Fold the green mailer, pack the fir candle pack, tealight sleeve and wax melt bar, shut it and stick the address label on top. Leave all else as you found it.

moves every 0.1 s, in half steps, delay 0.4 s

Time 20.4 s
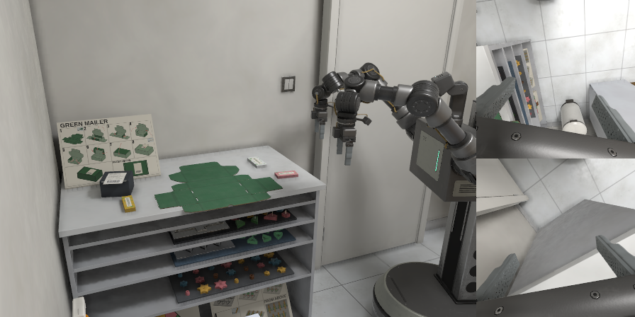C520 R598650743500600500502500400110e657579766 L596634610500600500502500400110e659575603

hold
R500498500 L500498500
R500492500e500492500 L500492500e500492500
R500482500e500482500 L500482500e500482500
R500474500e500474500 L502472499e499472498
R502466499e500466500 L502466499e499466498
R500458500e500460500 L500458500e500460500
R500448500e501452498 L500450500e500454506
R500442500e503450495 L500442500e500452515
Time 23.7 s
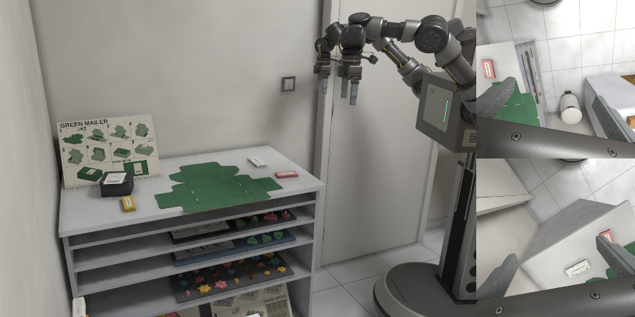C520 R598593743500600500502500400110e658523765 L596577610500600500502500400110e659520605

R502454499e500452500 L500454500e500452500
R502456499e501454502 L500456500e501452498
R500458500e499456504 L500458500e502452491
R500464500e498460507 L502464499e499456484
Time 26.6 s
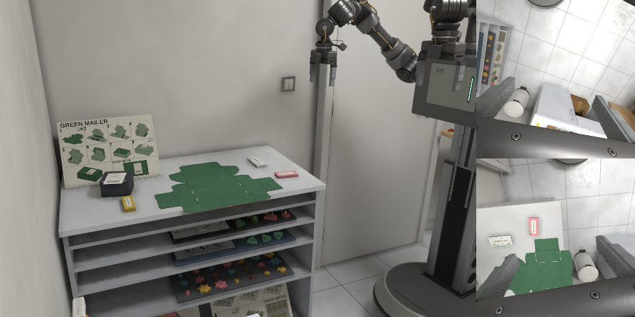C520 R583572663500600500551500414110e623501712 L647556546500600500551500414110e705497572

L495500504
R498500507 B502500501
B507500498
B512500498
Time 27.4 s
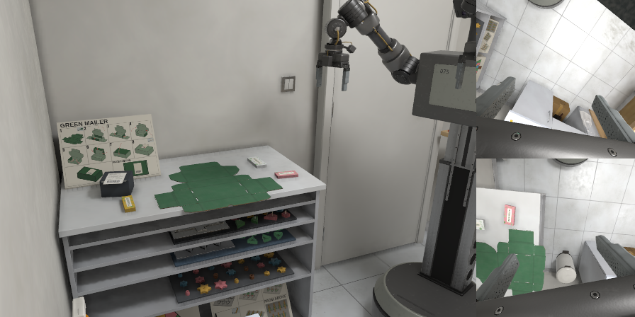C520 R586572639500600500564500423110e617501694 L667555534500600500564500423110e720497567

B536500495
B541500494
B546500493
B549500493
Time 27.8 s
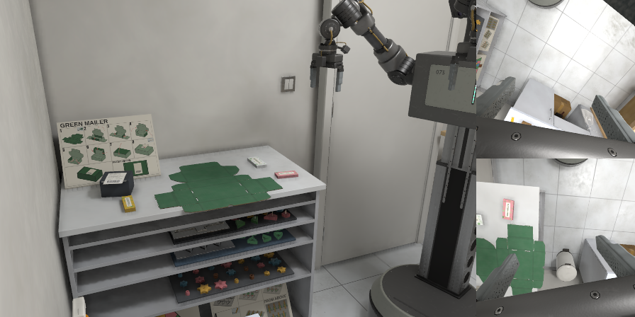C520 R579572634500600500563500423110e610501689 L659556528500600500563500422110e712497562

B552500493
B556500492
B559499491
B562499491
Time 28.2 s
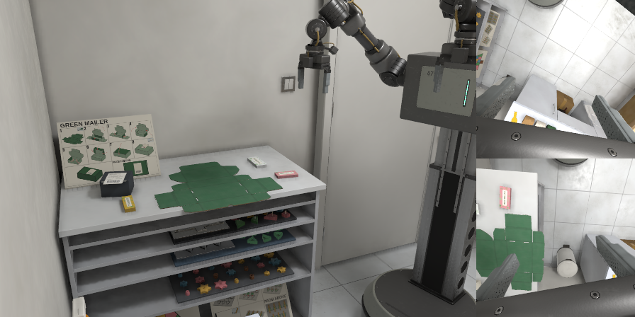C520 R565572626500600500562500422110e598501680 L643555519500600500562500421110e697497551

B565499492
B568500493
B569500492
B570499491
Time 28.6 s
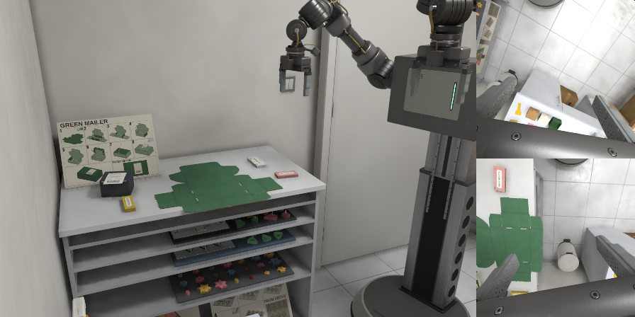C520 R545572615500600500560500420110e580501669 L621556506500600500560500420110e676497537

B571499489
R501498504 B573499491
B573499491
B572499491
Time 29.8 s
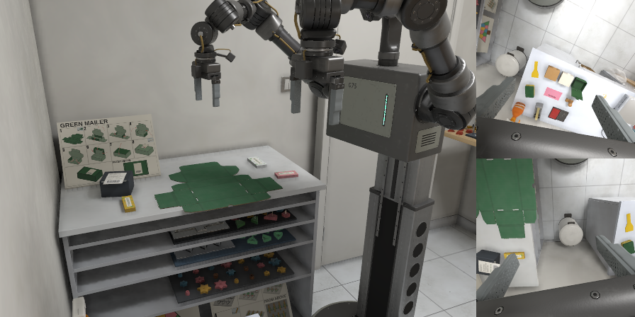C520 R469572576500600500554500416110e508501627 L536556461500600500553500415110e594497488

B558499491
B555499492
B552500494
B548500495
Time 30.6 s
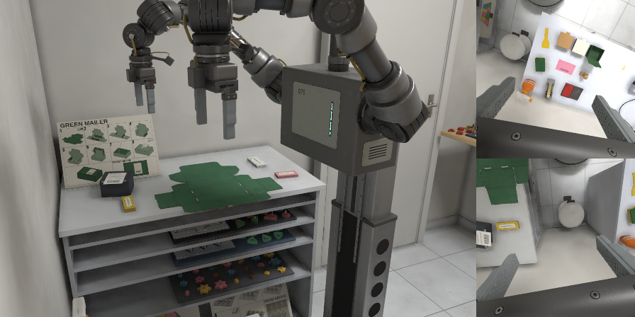C520 R424572557500600500549500413110e465501606 L485556439500600500549500413110e544497463

B526500497
B521500497
B515500497
B510500498
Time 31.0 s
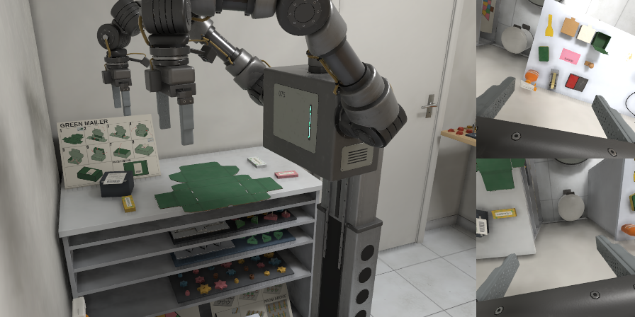C520 R410572552500600500548500412110e451501599 L470556433500600500548500412110e528497456

B506500499
B502500498
B500500493
B499500484
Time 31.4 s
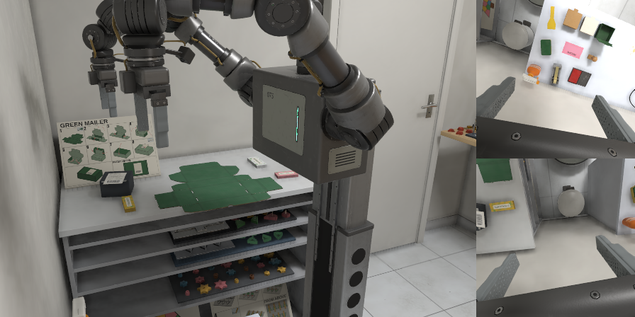C520 R400573548500600500547500412110e443501596 L459556429500600500547500412110e519497452

B499500476
R497500505 L495500506 B500500468
B500500461
R499500504 B500500454
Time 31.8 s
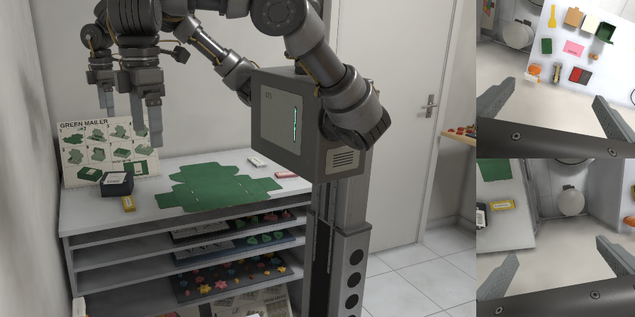C520 R400572549500600500546500411110e442501596 L457556429500600500546500411110e516497451

B500500448
B500500441
R501500502 L501498502 B500500436
R501500504 B500500431
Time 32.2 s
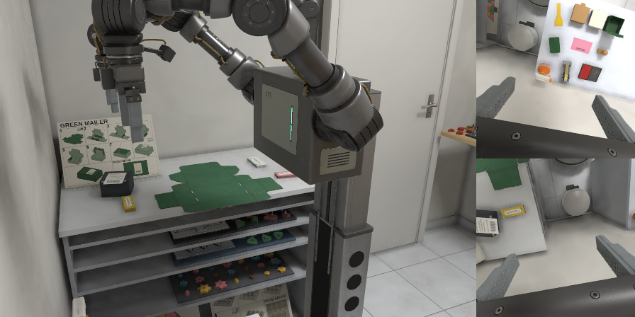C520 R400572561500600500540500408110e447501607 L448556437500600500540500408110e507497456

B500500426
L501500502 B500500421
B500500420
B500500418
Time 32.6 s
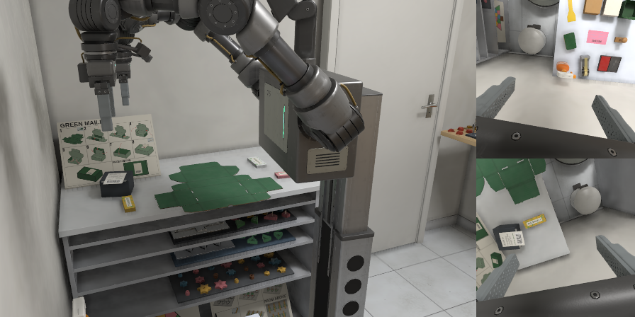C520 R405572590500600500522500402110e458501625 L429556459500600500522500402110e492497466

B500500416
B500500414
B500500415
B500500416
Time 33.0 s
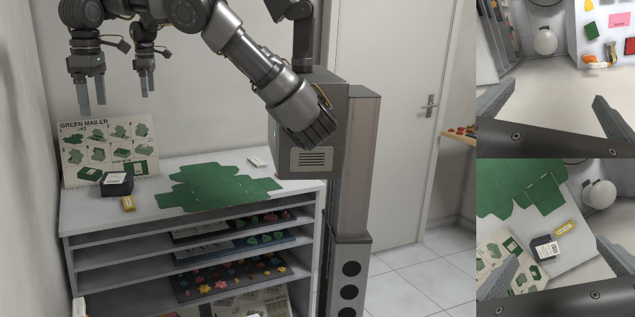C520 R417572624500600500499500400110e477501646 L411556492500600500499500400110e474497483

B500500418
B500500419
B500500421
B500500425
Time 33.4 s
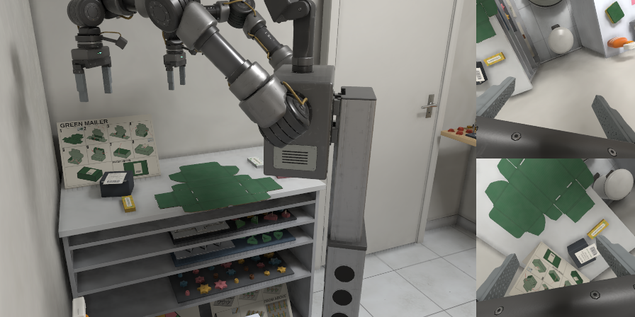C520 R440572657500600500474500403110e503501663 L401556530500600500474500403110e460497506

B500500431
B500500435
B500500440
B500500447
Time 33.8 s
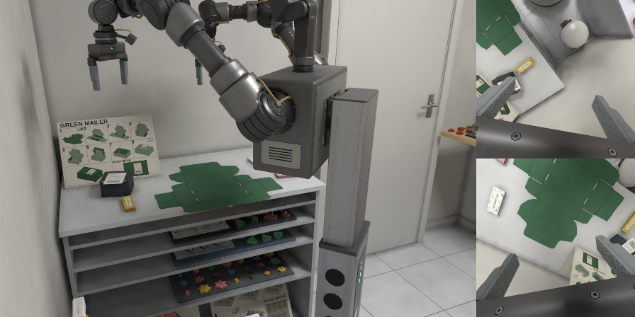C520 R469572682500600500452500412110e532501673 L400556568500600500452500412110e452497531

B500500454
R498500499 B500500461
R497500497 L499500496 B500500468
B500500475
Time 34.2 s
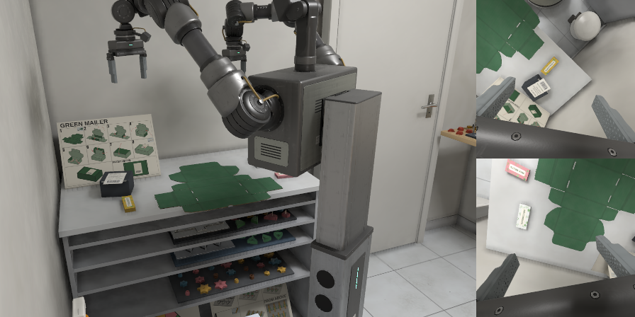C520 R496572697500600500436500423110e556501676 L407556598500600500436500423110e450497552

L497500497 B500500484
R498498499 L497500497 B500500492
hold
hold
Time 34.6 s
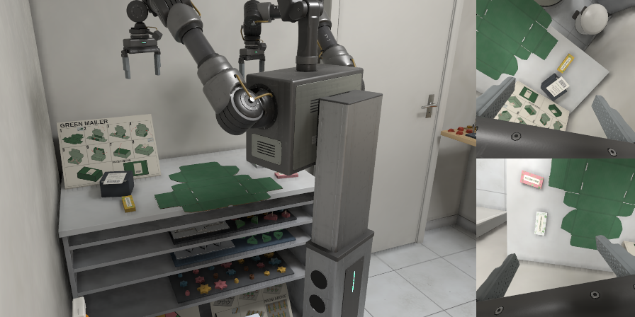C520 R514572703500600500427500431110e570501675 L413556616500600500427500432110e451497565

R498500499
hold
hold
R501504498500500500460 L502502501500502500460
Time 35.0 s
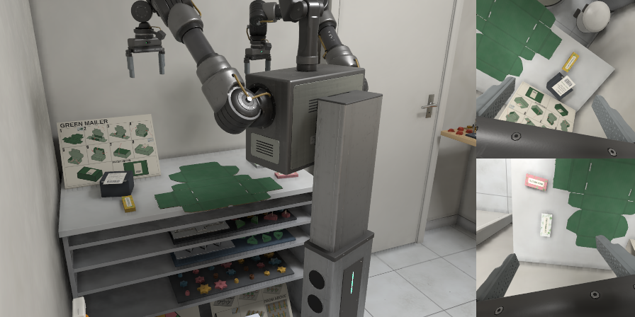C520 R518572705500600500425500434110e574501674 L415556620500600500425500434110e451497568

R500522479500496500460 L507520504500518500460e487496479
R497544457501492502460 L517542507501538502460e476494463
R497566434499488502460 L527564513502558501460e466500458
R495580422499484504460 L534576517504570501464e460510466
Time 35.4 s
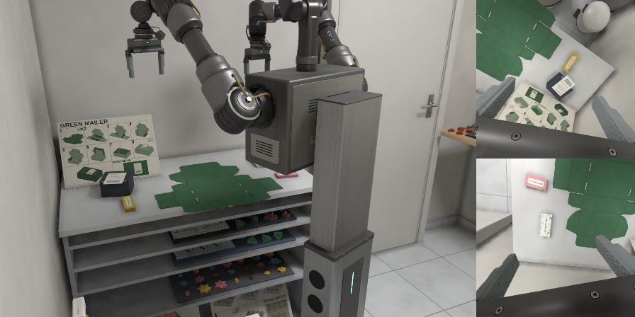C520 R518572704500600500425500434110e574501674 L415556620500600500425500434110e451497568

R494590418497482505460 L537584520505576503500e456522478
R491592417497480505460 L537586520505578503500e455530489
R491592417497478505463 L536588521503578503500e458538500
R489592416499476504500 L536586521503578503500e459544508
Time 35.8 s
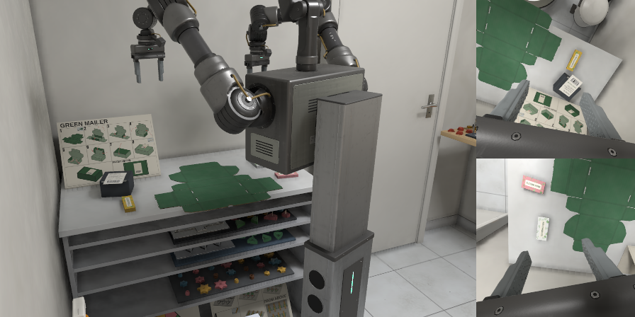C520 R517580698499600500428500430066e578504678 L418563622499600500412500452066e447496563

R489592416499476504500 L537586520503578503500e463546515
R489592416497474505500 L537586518504578505500
R490590417498472507500 L535586519502578506500
R490592417498470507500 L537586520502578506500
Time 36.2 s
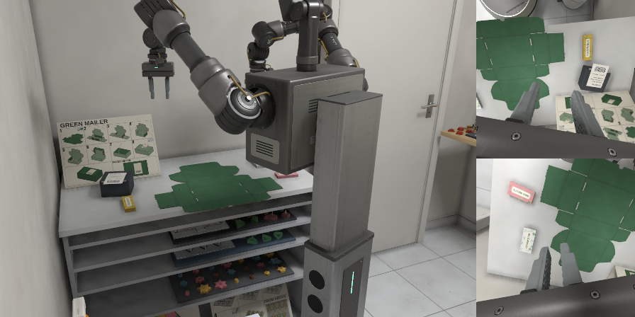C520 R516597682497600499438497422008e579512684 L425580625498600503400498502044e439502560

R491592417500470508500e434552503 L539586519502578506500
R491592417500468508500e428554497 L537586520502576506500e487548533
R491590415500466508500 L537586518502576508500
R491590415500464508500 L535586519502576508500
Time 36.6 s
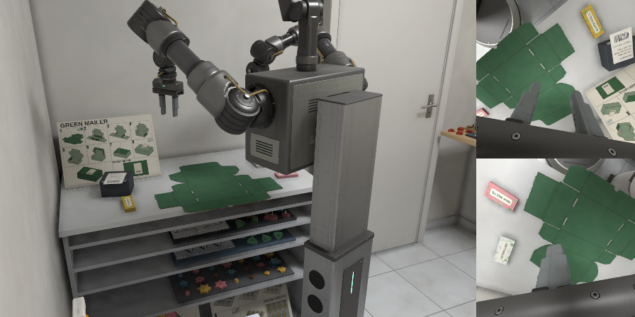C520 R514615665494600498453495412000e571520688 L432597629497600506415495552044e434510564

R495590416500462508500 L537586518500578508500e496554541
R498592417501462510500 L537586520500578508500e498558542
R500590416503460510500 L539586519501578510500
R499590415503458511500 L537586520501578510500
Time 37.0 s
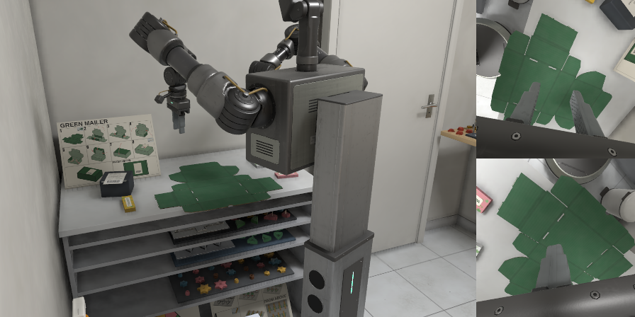C520 R512633649489599496473494404000e557531688 L440614633497600508452491587044e432518571

R503590413505456511500 L537586520501578510500e509562543
R504588417506458513500 L537586518501576510500e508568541
R505576427505462511500 L537586520501576510500e505578536
R505562440503468510500 L537586520500578513500e516570539
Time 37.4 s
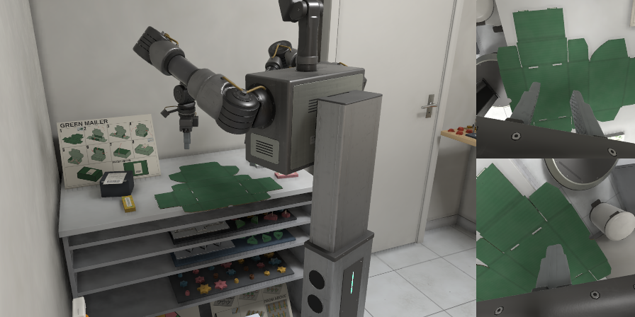C520 R511651633485599494499494400000e541548684 L447631637496599510503490599044e432529580

R504536465502480506500 L537584520500578513500e517574537
L537582520500576513500e516580531
L532572515501564510500e508580520
L524560511500552508500e506566513
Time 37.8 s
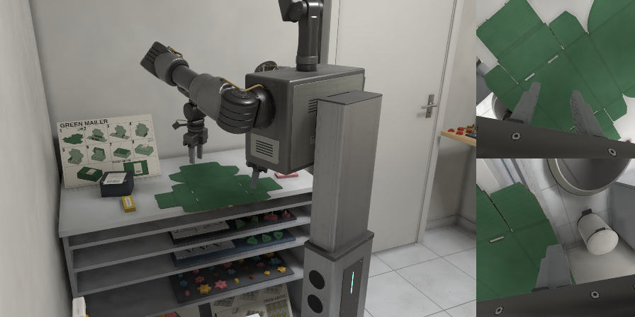C520 R511668617479598492527498404000e528568675 L454648641495599513553492584044e435541588

L514534506502532506500e504540507
Le503514503
hold
L500498500
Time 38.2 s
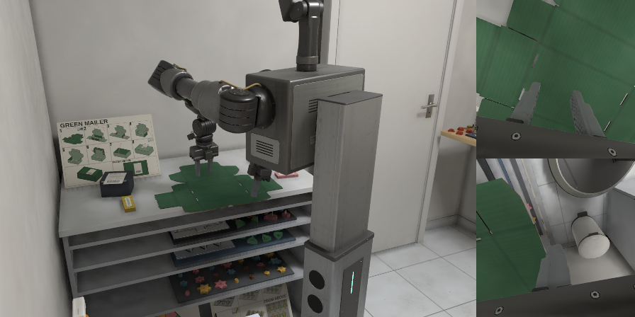C520 R512673612477597491536500407000e526574672 L460662644494599515585497552044e438557594

hold
hold
R499516502 L500522500
R499530504e504516505 L500546500e500548500
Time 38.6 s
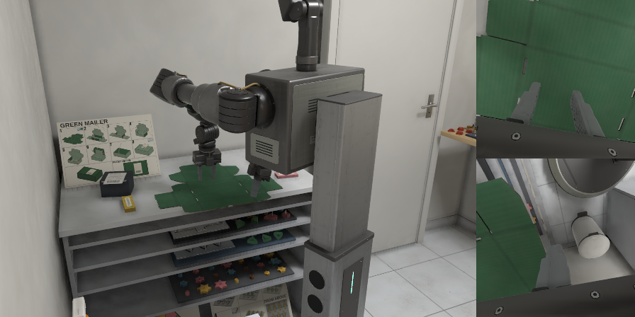C520 R512673612478597491536500407000e526574673 L463668645494598516594500535044e438561595

R499526504e507522504 L502562499e500568500
R499512504e505512503 L500560500e501562498
L500544500e504544501
L500526500
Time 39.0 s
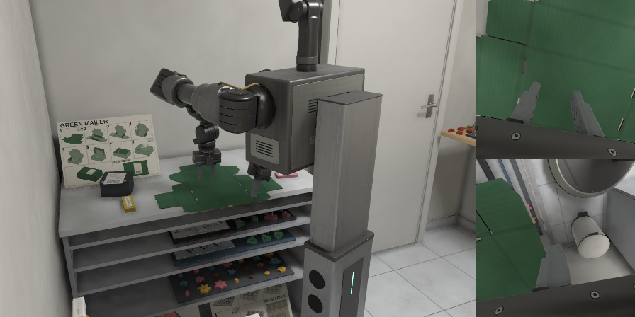C520 R511674612477597491536500407000e527574673 L463669646494598517593500536044e438562596

L502518499
L500518500
L500518500
L500524500e501526498
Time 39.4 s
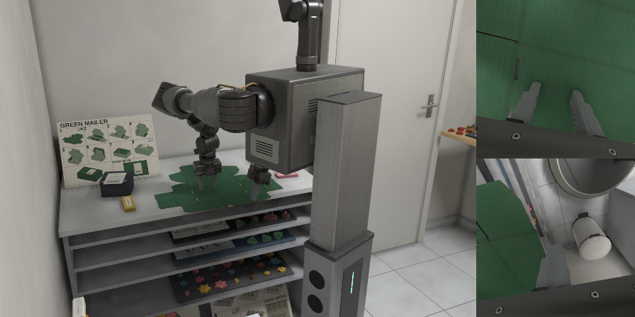C520 R511677613478597491536500407000e528577673 L463680646494599516593500536044e439573595

L500526500e501526498
Le501522498
hold
hold
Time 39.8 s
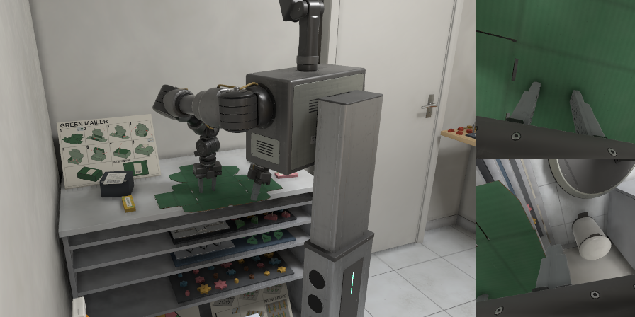C520 R512677613477597492536500407000e528577673 L463682646494598517593500536044e439575595

hold
hold
R495500506
hold
hold
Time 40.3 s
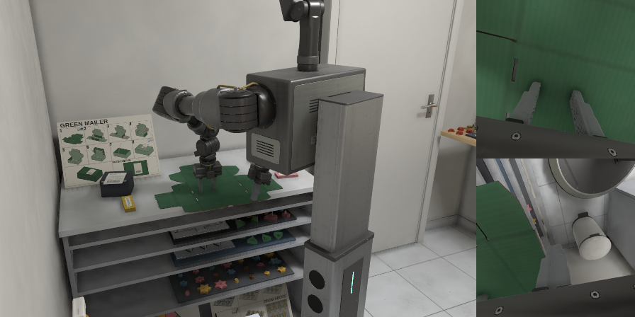C520 R512677613477597492536500407000e528577673 L463682646494598517593500536044e439576595

hold
R496514507
R495524510 L500528500
R495530512 L500530500
R495526512e522536512 L500532500
R491518519e532534522 L500534500
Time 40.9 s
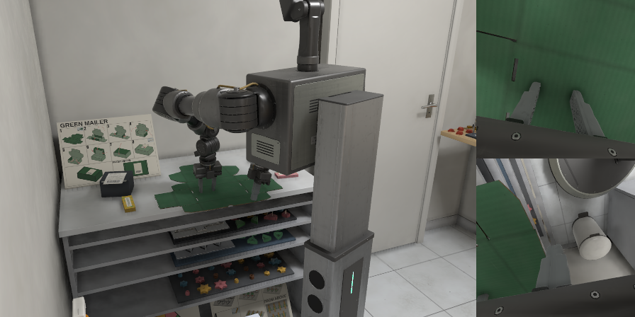C520 R512677613477597492536500407000e528577674 L463682646494598517593500536044e439576595

R489506526
R489488526 L500536500
R491470517
R488458522502500501500
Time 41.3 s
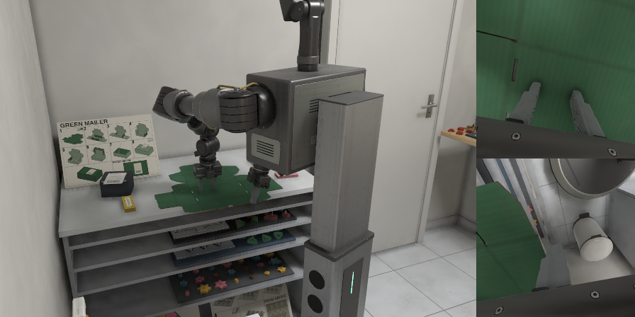C520 R511681614477597492536500407000e531582675 L463682646494598517593500536044e439576595

R486454529509500503500
R482454543531502512500
R475458556552502520500
R467470564548500521500
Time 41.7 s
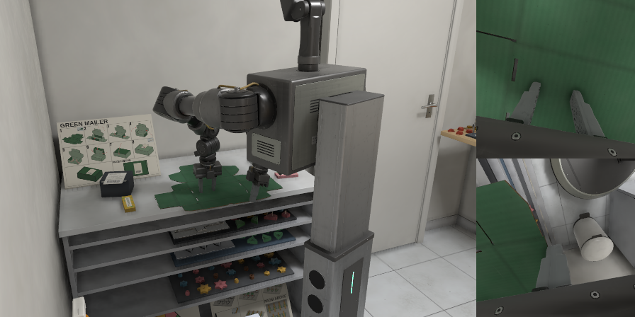C520 R510680617478597491536499407000e534582678 L463682646493598517593500536044e439577595

R463484572531498513500e473468473
R466502581502500499500e558484568
R467512583476500491500e616496615
R468520573465500488500e629508614
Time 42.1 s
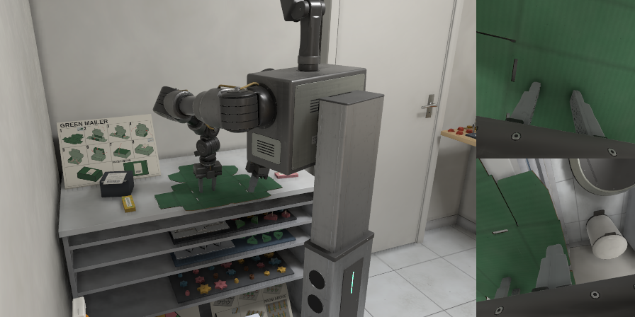C520 R509671623472596508535517408000e525572671 L463682646493598517593500536044e439577595

R471524555467498489500e600520574
R476526537475498493500e565522543
R483534526482500495500
R487534525486500496500
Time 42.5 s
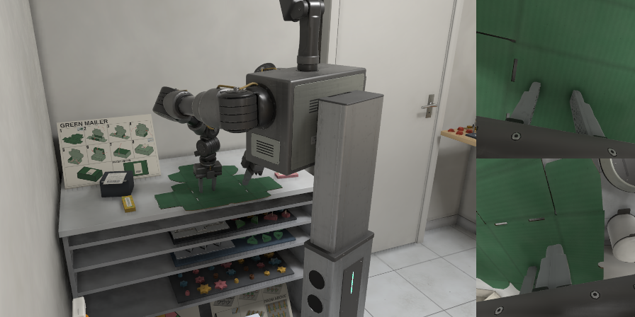C520 R503670637470594514534525409000e531568678 L463682646493598517593500536044e439577595

R489534524488500495500
R491526517491500497500
hold
hold
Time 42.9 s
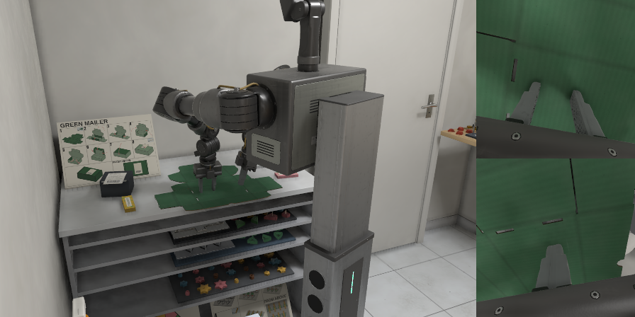C520 R498675645475597497536507407000e546572688 L463682646493598517593500536044e439577595

R497502503
hold
hold
hold
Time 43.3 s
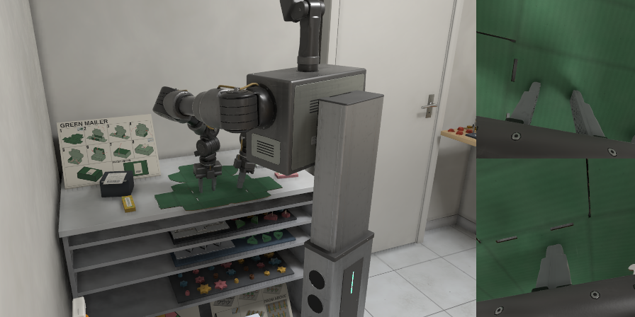C520 R497679648477597492536500407000e548576690 L463682646493598517593500536044e439577595

R495504504
R495506504
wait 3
R497478505
R498454501
R508442479
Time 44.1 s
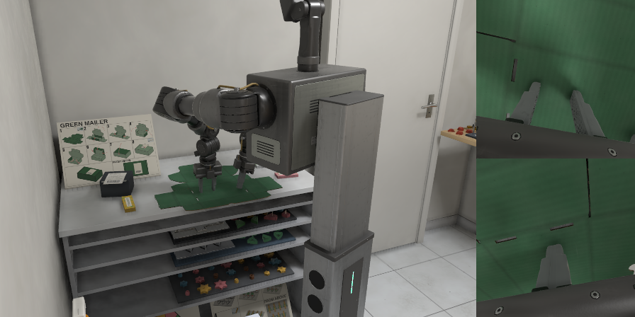C520 R497680648477597492536500407000e548576690 L463682646493598517593500536044e439577595

R522450449e483462493 L499538496
R532470426499498498500e466476483
R536486412e451492471
R540500406499498498500e443508463
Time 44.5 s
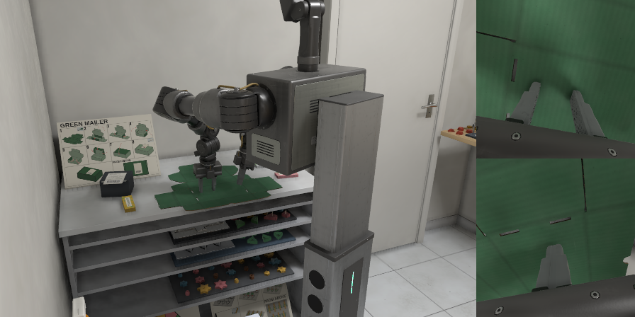C520 R497674647477597492536501407000e549573690 L463682646493598517593500536044e439577595

R540502406e437514457
R537522416e439534452
R531540430e448550453
R514558464e477560473
